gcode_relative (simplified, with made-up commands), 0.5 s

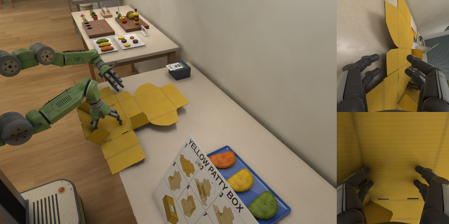R 518 -34 824, 19 1 -98, 98 2 19, 100, tips 18 -58 147, 18 58 147, -18 58 147, -18 -56 147. L 658 233 871, 35 -83 -44, -17 -52 84, 60, tips 18 38 147, 18 -38 146, -18 -37 147, -18 38 147. Base. Camera 428 -913 1618, 33 69 -65, 90 -44 0

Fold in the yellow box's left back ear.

T1 G91 G1 X-1.0 Y-0.2 Z1.4 A0.0 B-2.3 C-0.1 S99.3
T1 M100 (ring) 0.0 -1.0 -0.1
T2 G91 G1 X15.3 Y-42.1 Z-16.9 A-0.5 B8.6 C5.0 S60.2
